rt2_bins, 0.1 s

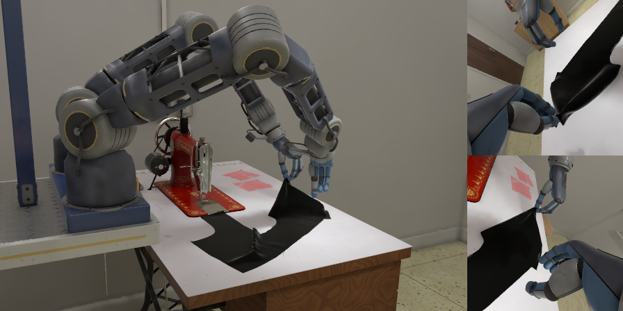R 742 -135 99, -1 1 -100, 67 74 0, 35, tips 13 16 105, 18 63 105, 4 63 105, -10 63 102. L 780 56 83, 2 1 -100, -54 84 0, 0, tips 14 -33 105, 18 -45 104, 3 -44 104, -10 -44 101. Camera 46 -1087 455, 42 88 -22, 90 -43 1

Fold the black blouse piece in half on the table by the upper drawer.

0 141 141 125 128 128 128 145 128 128 128 128 128 128 128 128 128 128 128 128 126 133 120 128 128 128 255 128 128 128 128 128 128 128 128 128 128 128 128
